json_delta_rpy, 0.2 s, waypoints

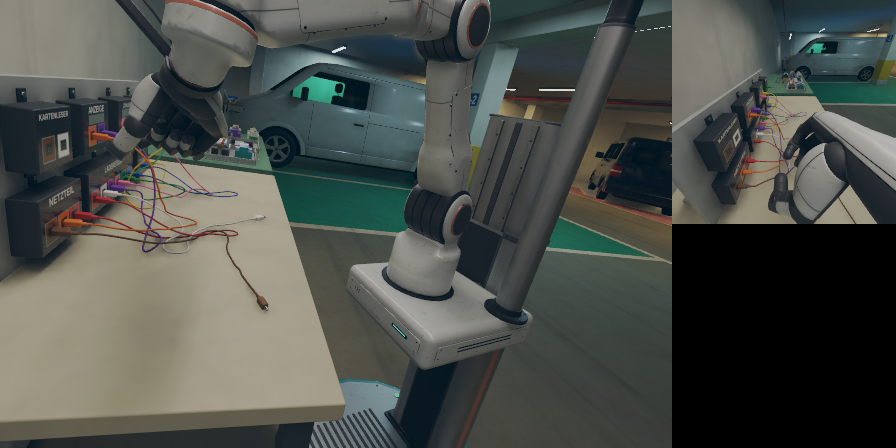R 643 -91 1084, 46 -36 -81, -50 -86 10, 14, tips 25 42 155, 25 92 156, 9 62 106, -14 57 94, -30 55 85. Base. Camera 647 534 1210, -50 -80 -31, -86 47 18

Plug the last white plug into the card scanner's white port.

{"arm": {"position": {"x": -40.4, "y": -45.3, "z": -11.9}, "rotation": {"roll": 3.2, "pitch": -1.4, "yaw": -13.0}, "grip": 0.11, "thumb": {"thumb_x": 0.1, "thumb_y": -0.3, "thumb_z": -0.1}, "index": {"index_x": 0.0, "index_y": 0.3, "index_z": 0.0}, "middle": {"middle_x": 0.0, "middle_y": 0.0, "middle_z": 0.1}, "ring": {"ring_x": -0.1, "ring_y": 0.0, "ring_z": -0.8}, "little": {"little_x": 0.4, "little_y": -0.1, "little_z": 0.0}}, "base": {"forward": 0.0, "left": -0.1, "turn_left": 0.0}}
